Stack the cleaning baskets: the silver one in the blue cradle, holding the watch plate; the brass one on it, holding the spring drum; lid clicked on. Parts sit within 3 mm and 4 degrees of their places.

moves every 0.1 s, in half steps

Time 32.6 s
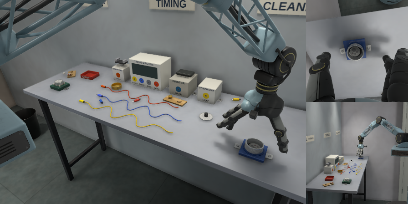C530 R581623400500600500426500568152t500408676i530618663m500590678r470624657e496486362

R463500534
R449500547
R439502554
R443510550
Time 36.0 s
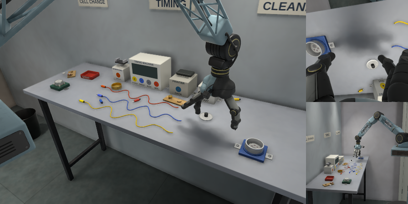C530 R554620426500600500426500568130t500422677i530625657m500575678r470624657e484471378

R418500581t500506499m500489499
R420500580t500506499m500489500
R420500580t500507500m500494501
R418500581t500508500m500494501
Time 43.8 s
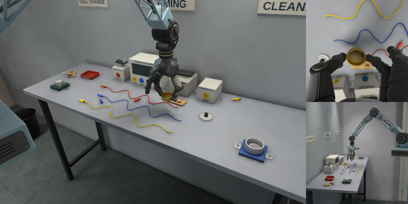C530 R512617467500600500426500567054t500457676i530594676m500535678r470595677e466462404

R582500419
R582498419
R583500421
R583500421
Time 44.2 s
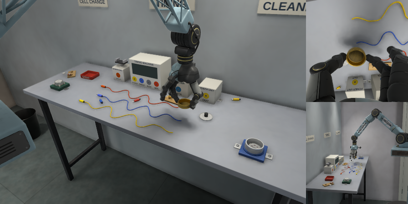C530 R529617450500600500426500567054t500457676i530594676m500535678r470595677e474464392

R583500421
R582500419
R583500421
R583500421
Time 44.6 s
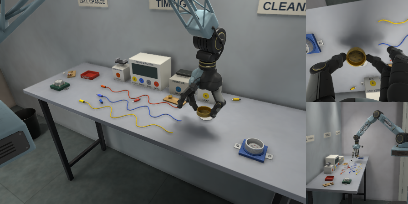C530 R547617434500600500426500567054t500457676i530594676m500535678r470595677e481468381

R582500419
R582498419
R582500419
R583500421
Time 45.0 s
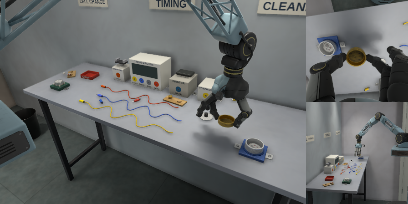C530 R564617417499600500426500567054t500457676i530594676m500535678r470595677e488474370

R581502422
R574504430
R561508440
R542512461
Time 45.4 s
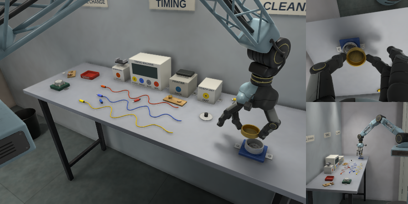C530 R578618403499600500426499567054t500457676i530594676m500535678r470595677e493482362

R522516477
R509510491
hold
hold
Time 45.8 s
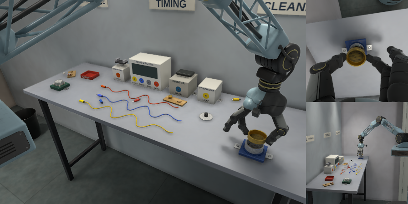C530 R583620399500600500426500568054t500457676i530594676m500535678r470595677e495485361

hold
hold
R498508501
R498518501
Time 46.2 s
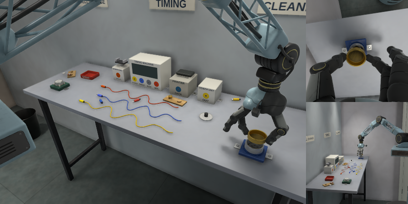C530 R583621399500600500426500568054t500457676i530594676m500535678r470595677e495486361

R499524503
R499524503
R498520501
R499514498
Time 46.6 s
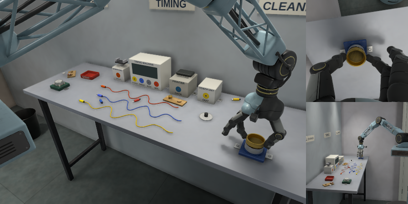C530 R582626399500600500426500568054t500457676i530594676m500535678r470595677e496488362

R500508500
R500502500
hold
hold
hold
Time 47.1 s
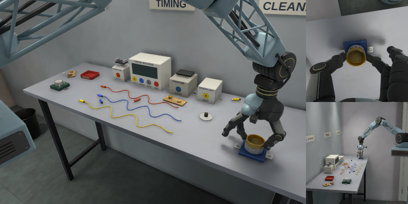C530 R582626399500600500426500568054t500457676i530594676m500535678r470595677e497489362

Rt500506500i500502499m500491499r500501499
Rt500492504i500510495m500505503r500509495
Rt500471505i500517491m500528505r500517491
Rt500457502i500522487m500549502r500521487
Rt500458497i500517489m500544498r500519487
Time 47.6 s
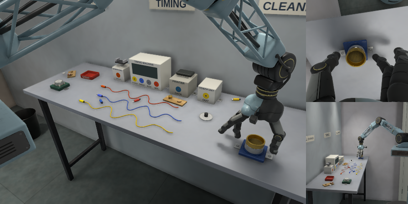C530 R582627399500600500426500568118t500428681i530613666m500569683r470612667e497489362

Rt500472495i500515489r500514489
Rm500514496r500510492
Rt500495498
Rt500497499
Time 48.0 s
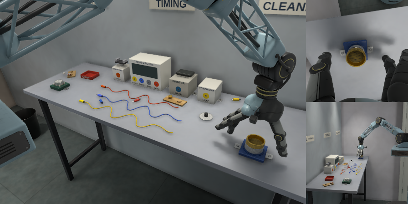C530 R582626399500600500426500568152t500409677i530624658m500590678r470624657e497489362

R500496500t500501499m500496500
R500492500t500505499m500492500
R500484500t500509499m500489499
R498474501t500510499m500490499
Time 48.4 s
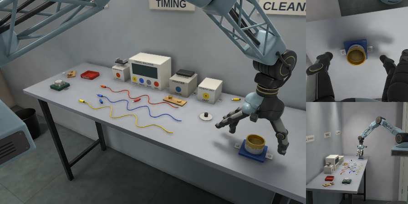C530 R582624399500600500426500568141t500416676i530624657m500580678r470625657e496488362

R494468507t500510499m500490499
R488466517t500508500m500490500
R477474532t500507500m500489500
R467486548500498500500t500507500m500489500
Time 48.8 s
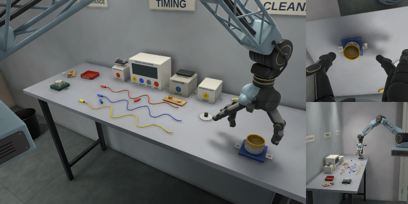C530 R579618404500600500426500567119t500425676i530624657m500567678r470625657e494483363

R460496558t500507500m500489500
R459500560500496500500t500508499m500489500
R459502560t500508499m500488500
R459502560501496502500t500508500m500488500
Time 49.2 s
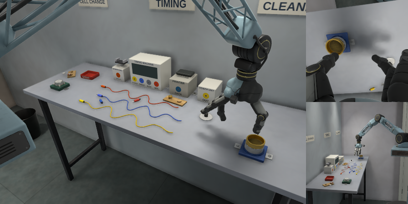C530 R571618416500600500425500566097t500434676i530624657m500554678r470625657e491479369

R459502560501496502500t500509500m500488496
R459502560500496500500t500509500m500488490
R458502558500494500500t500510500m500488486
R456504559t500510500m500489486
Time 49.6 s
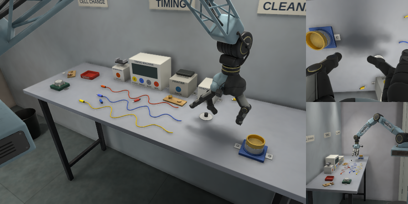C530 R563619427500600500423500563074t500442676i530624657m500539669r470625657e488477376

R458504558500496500500t500510500m500496493
R459504560500494500500t500510495m500497496
R459502560500494500500t500511490m500497498
R459502560501494502500t500511485
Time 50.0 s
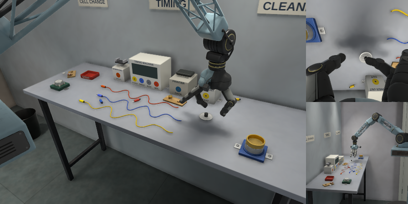C530 R553620441500600500420500560053t500456670i530624657m500532660r470625657e486476384

R458502558501494502500t500511485
R458504558500494500500t500508493
R459502560500494500500t500500504i500499501m500495499r500497503e481494541
R459502560t500496503i500500499m500499500r500500499
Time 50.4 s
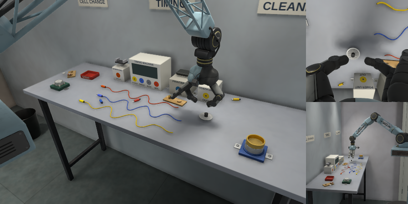C530 R545620454500600500418500557042t500464662i530624657m500529659r470624658e483475391

R459502560502496499500t500499498
R458504558502494499500t500503495m500502501r500501499
R458502558500494500500t500502497
R459504560500494500500i500504497m500498499r500503497
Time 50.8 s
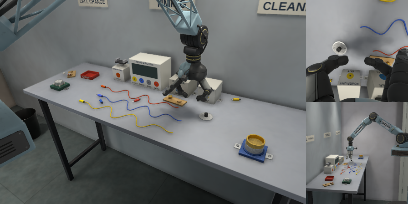C530 R536621466500600500416500554042t500465659i530619662m500530660r470622659e479475399

R461504559500494500500t500499499i500505495m500501500r500503497
R458502558500494500500t500498500
R458502558t500501500i500502498m500498500r500503498
R459502560500496500500t500503499i500495505m500494498r500499500
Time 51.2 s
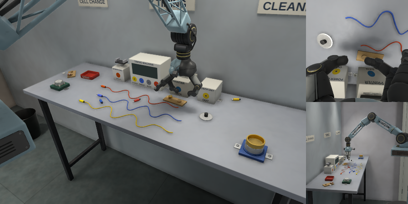C530 R528622478500600500414500551042t500464658i530624657m500530660r470622659e476476407

R459504560501496502500t500504499i500492506m500492497r500494504
R458504558501494502500t500504498r500492506
R461506555t500501500i500505496m500505502r500505496
R464506551500496500500
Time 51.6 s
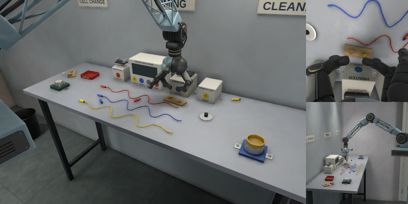C530 R519623490500600500412500548035t500468657i530621660m500526659r470619661e473479414

R471508542
R477510532502496499500
R486512522
R491512513m500501500
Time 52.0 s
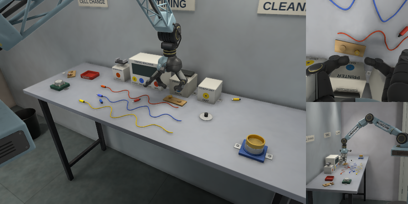C530 R515625497500600500411500546040t500467658i530624658m500530660r470624657e471481419

R496508506
hold
hold
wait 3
R500508500t500504500m500496500
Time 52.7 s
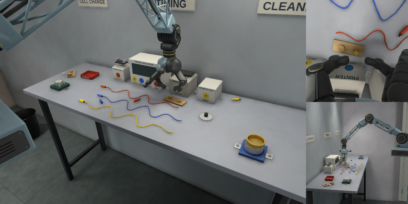C530 R515626497500600500411500546041t500467658i530624658m500531660r470624657e471482420

R500518500t500506500m500495500
R500530500m500495500
R500536500m500495500
R500534500t500503500m500495500
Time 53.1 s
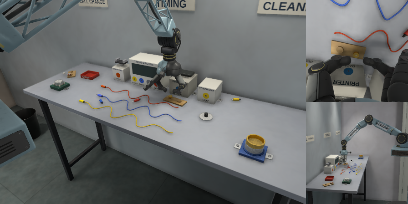C530 R515631497500600500411500546030t500472658i530624658m500526660r470624657e472485421

R500526500m500495500
R500514500t500503500m500495500
R499508498t500503500m500495500
R500504500t500504500m500495500
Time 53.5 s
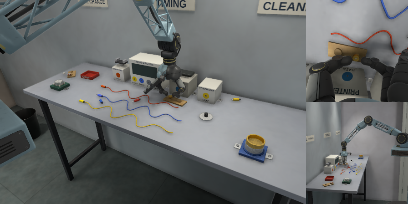C530 R515635497500600500411500546022t500475658i530624658m500520660r470624657e473488422

R500502500t500504500m500495500
Rt500504500m500495500
Rt500504500m500495500
Rt500504500m500495500
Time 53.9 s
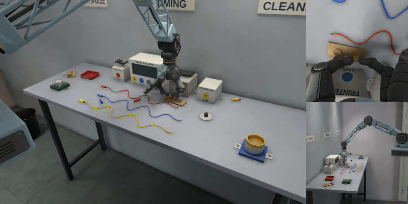C530 R515635497500600500411500546013t500478658i530624658m500515660r470624657e473488422

Rt500500499m500499500
Rt500501498i500499500m500497498r500498501
Rt500502497i500495504m500495496r500493506
Rt500503498i500493506r500493506
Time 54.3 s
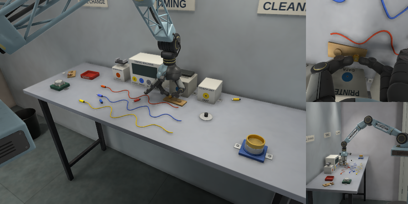C530 R515635497500600500411500546012t500479658i530622660m500514661r470623658e473488422

Rt500504498i500494505m500494497r500492506
Ri500496503r500492506
R500492500i500497502r500492506
R500482500i500497502r500492505
